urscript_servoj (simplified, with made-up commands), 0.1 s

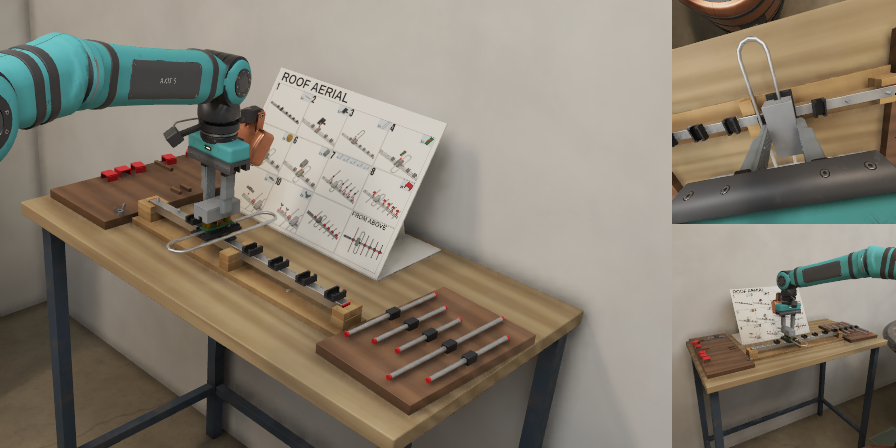R joints -54 2 100 0 77 17, 425 499 109, 0 0 -100, -60 80 0, 35. Camera 337 -895 731, 19 89 -42, 98 -18 8
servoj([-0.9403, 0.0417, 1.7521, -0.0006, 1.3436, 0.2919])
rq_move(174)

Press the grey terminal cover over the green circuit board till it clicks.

servoj([-0.9406, 0.0419, 1.7545, -0.0003, 1.3411, 0.2920])
rq_move(200)
